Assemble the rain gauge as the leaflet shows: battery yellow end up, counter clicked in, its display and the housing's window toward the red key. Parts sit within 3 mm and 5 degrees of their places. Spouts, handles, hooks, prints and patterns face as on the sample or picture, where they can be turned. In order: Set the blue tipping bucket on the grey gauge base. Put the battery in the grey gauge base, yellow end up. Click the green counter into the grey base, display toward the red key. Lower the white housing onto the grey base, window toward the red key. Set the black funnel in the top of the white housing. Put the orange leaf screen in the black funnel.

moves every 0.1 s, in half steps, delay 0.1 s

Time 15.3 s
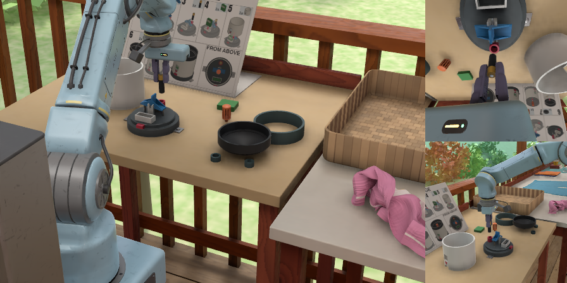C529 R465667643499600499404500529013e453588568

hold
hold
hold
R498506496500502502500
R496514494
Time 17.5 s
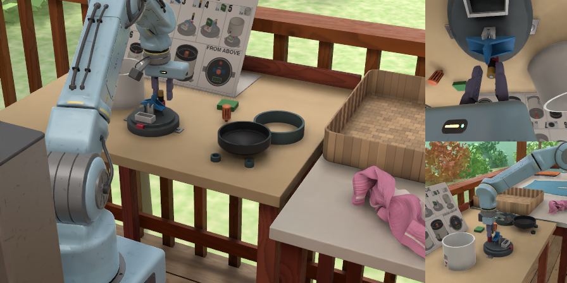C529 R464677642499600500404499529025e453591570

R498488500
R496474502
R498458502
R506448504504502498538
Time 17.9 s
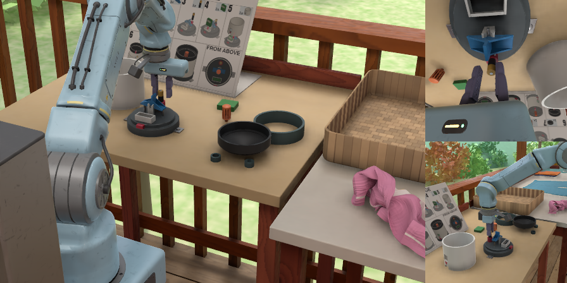C529 R464675642499600500404499529025e453590569

R526452510514502494500
R548466519522504492500
R572490525526504490500
R586510531530504488500
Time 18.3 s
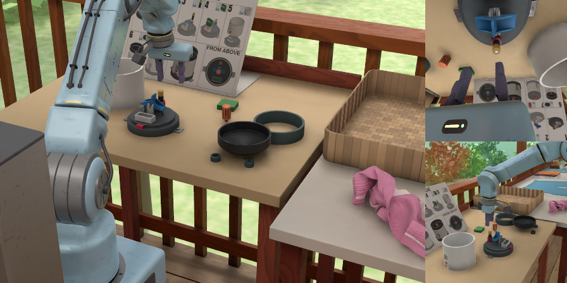C529 R469665645502600509405499531052e454585565

R590526533530504490500
R588538533530504490500
R580546531528504490500
R566550527524504492500
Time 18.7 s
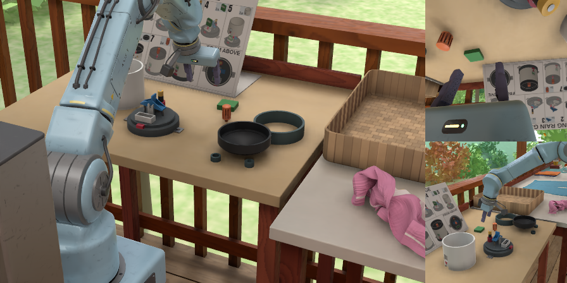C529 R488670651511595530406500534063e462587565

R550550523520504494500
R538546516516502496500
R520536510512500496500
R512526506
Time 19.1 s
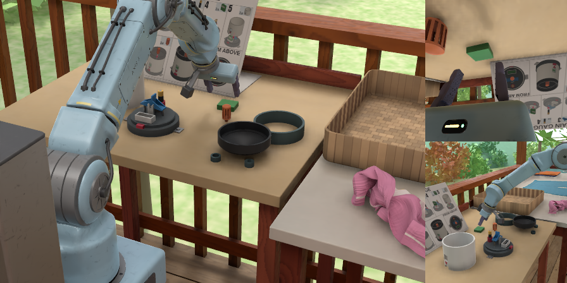C529 R499680656516589543407499536063e469593567

R502514504504502498500
hold
R500498500500500500500
hold
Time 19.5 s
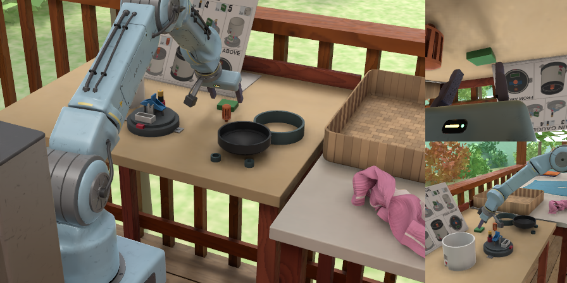C529 R501683657517587547407499537063e469595568

hold
R500512504
R504524508
R506528508
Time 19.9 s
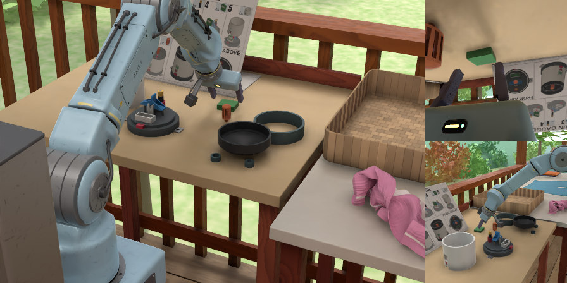C529 R501684657517587546407499537063e470596569

R506524504500498500500
R506518504
R504514502
R502508502
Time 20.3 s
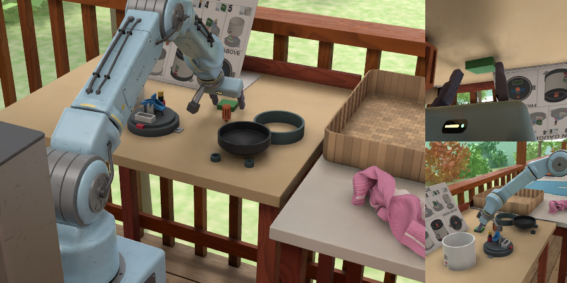C529 R503689659517587546407499536063e471600570

hold
hold
R500498498500500500475
hold
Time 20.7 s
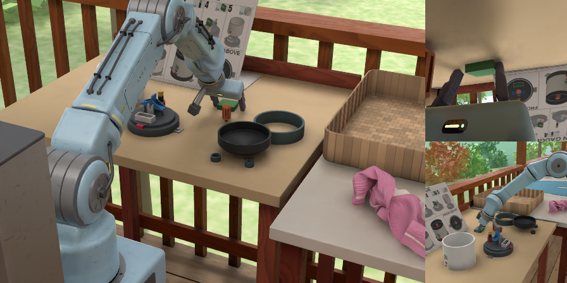C529 R503690659517587546407499536063e472601571

R500500500
hold
hold
hold
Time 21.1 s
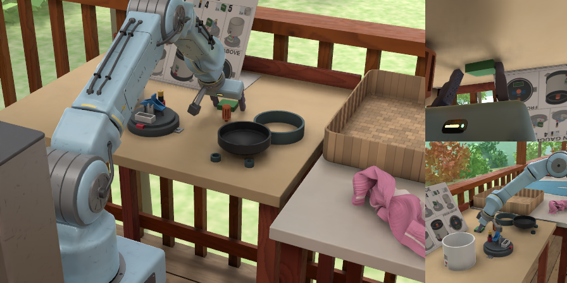C529 R503690659517587546407499536061e472601571

hold
hold
hold
hold
R500486500
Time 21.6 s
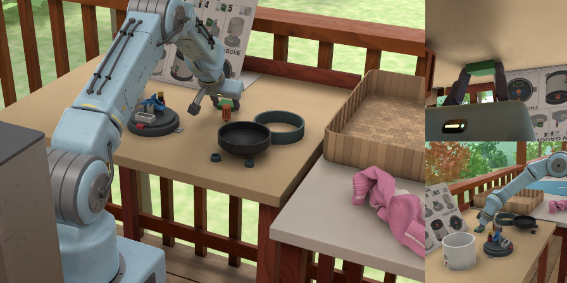C529 R503690659517587546407499536047e472601571

R498472498496502502500
R496464492490502508500
R490462486484502514500
R486460476478504518500
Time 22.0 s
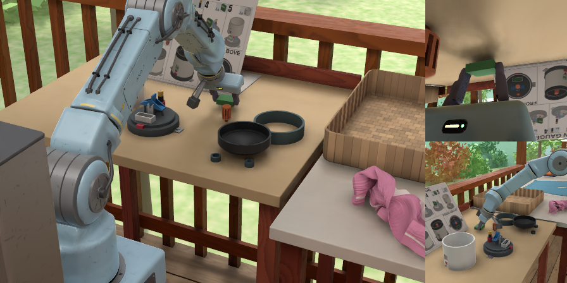C529 R502686658515589543407498537047e471599570

R478458466474506520500
R473464456472506522500
R469468450470506524500
R467474448470506522500
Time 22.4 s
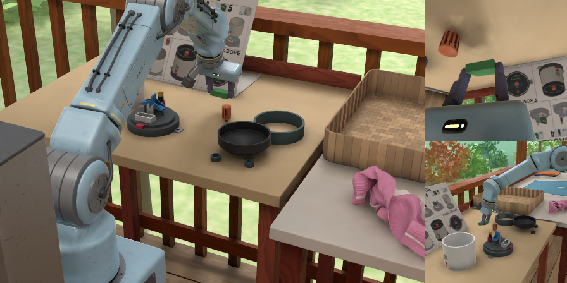C529 R498677651503596526409491541047e472595567

R463478444468506522500
R461480441468504522500
R463484442468504522500
R463488440468506522500
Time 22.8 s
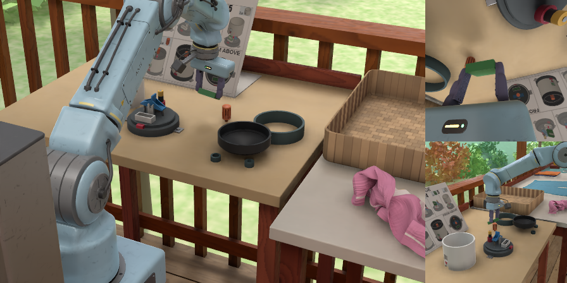C529 R491672641489599507413487547047e472592565

R461490437468506522500
R461494437468506520500
R463496438466506520500
R463498438466504520500
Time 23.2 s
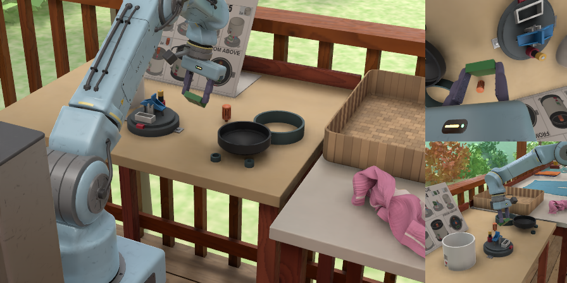C529 R482669626472594482417485555047e471590564

R463502440466504518500
R463506440466504518500
R465510444466504518500
R469514446466504518500
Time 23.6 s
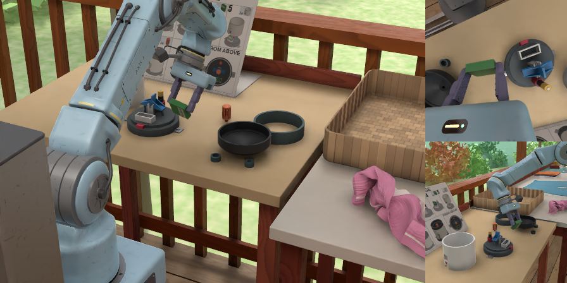C529 R473669613458582461421489561047e472590564

R469518450466504518500
R473524456466504518500
R476530462468502516500
R482534472472502514500
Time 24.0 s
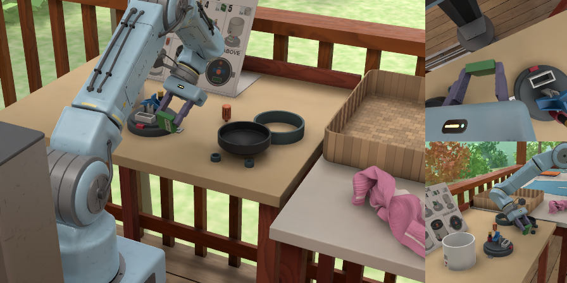C529 R467672602447564444425494565047e474594566

R488534484478502510500
R496532494488500506500
R500526498494500502500
R500516498
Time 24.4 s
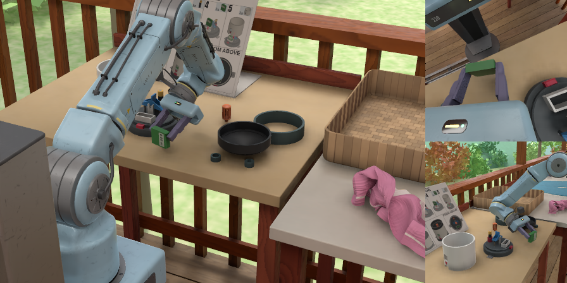C529 R464680598442550436425499566047e476603570

R500506500500500500500
hold
hold
R500508500
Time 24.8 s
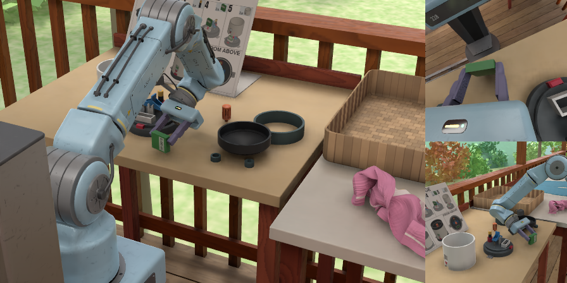C529 R464682598442549435425500567047e476605571

R500518500
R502520500
R502514500
R500506498502500500500
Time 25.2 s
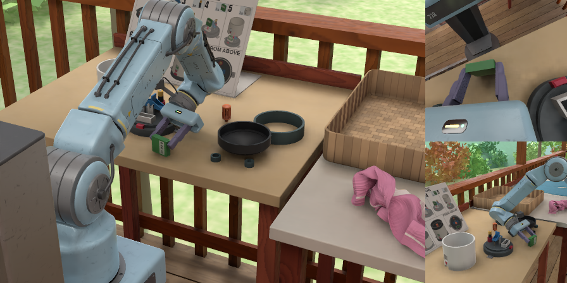C529 R464685598442549435425500567047e477607571

hold
R500500500
hold
R500500500500500500512
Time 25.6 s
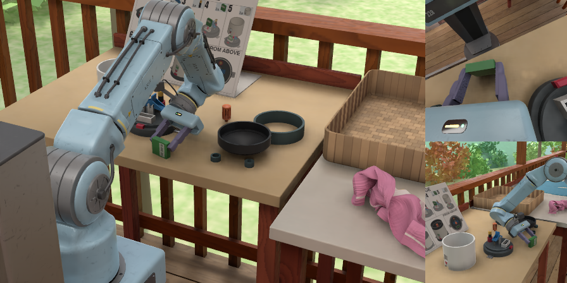C529 R464685598442549436425499567047e477607571

R500500500
hold
hold
hold
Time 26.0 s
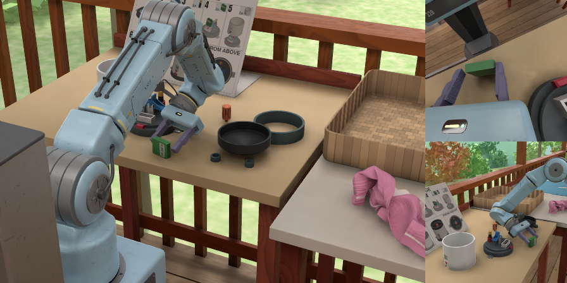C529 R464685598442549435425499567059e477607571

hold
R500486504
R500474506
R502466508
R504466506500502500500
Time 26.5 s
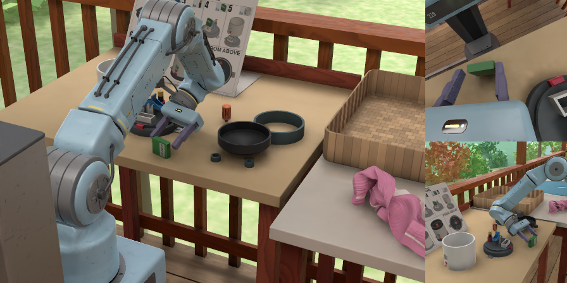C529 R464683599442550436425499567059e477606571

R504476504502508494500
R502488500504514490500
R502494500506520486500
R506494498508526484500
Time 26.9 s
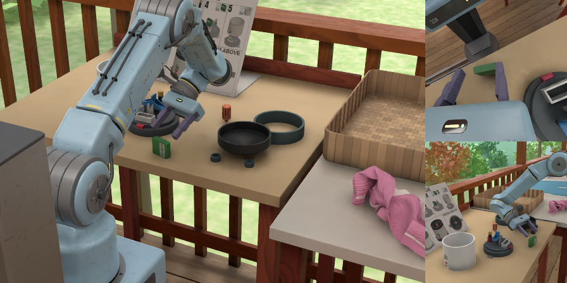C529 R465677600440553440429501571059e476601569

R508494496508530484500
R508496494508530484470
R510496494508532484500
R510496492506534486500e484460478
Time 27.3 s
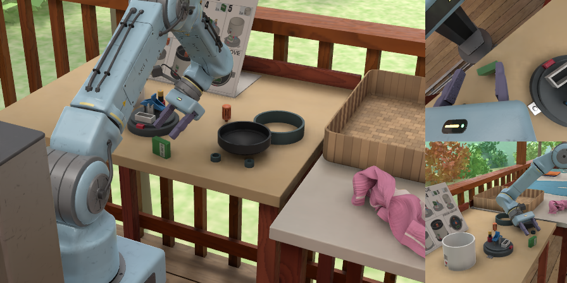C529 R466677599436563456446504584057e474592564

R512498492506536488500e486464478
R510498492508534490500e490466478
R510498490508534494500
R510498490506536496500
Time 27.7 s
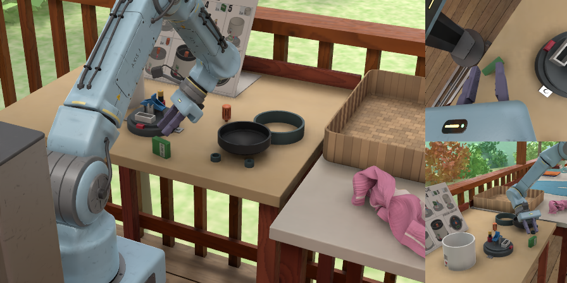C529 R469676597433571477470503595029e471583559

R512500490506536496500
R512498490506536498500
R512500490506536502500
R512500488506536504500
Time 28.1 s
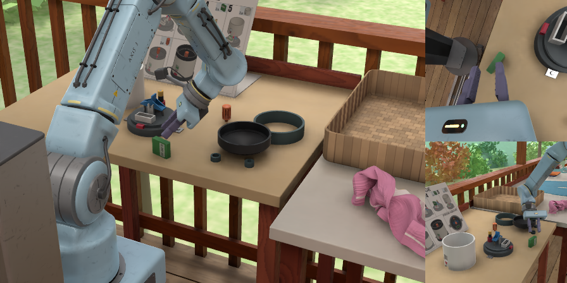C529 R471676595432573498496499600029e471578554

R512500490506536506500
R510500492504536508500
R510500490504536510500
R508500490506534510500
